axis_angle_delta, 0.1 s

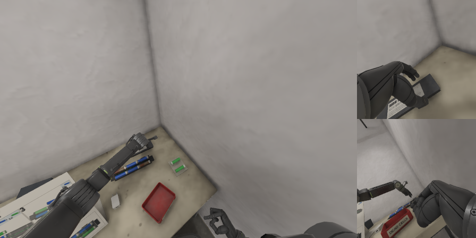R 213 -138 84, 31 95 -8, 90 -26 34, 0, tips 17 37 68, 15 37 103, 5 36 63, -8 34 56, -19 33 50. L 641 125 57, 10 -14 -99, -92 -39 -4, 50, tips 13 -8 105, 20 -70 106, 5 -70 105, -8 -34 56, -18 -33 50. Base. Camera 136 -14 703, 74 -11 -67, -15 -99 0

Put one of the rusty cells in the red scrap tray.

right position: 0.0 0.0 0.0; thumb: 0.0 0.1 0.0; index: 0.0 0.1 0.0; middle: 0.0 0.0 0.0; ring: 0.0 0.0 0.0; little: 0.0 -0.1 0.1
left position: -5.2 0.7 0.6; rotation: -0.01 -1.00 0.00 3.5; gripper: 3.1; thumb: 0.0 -1.1 0.0; index: 0.0 1.1 0.0; middle: 0.0 1.2 0.0; ring: 0.0 0.1 -0.1; little: 0.0 0.0 0.0
base: 0.0 0.0 0.0
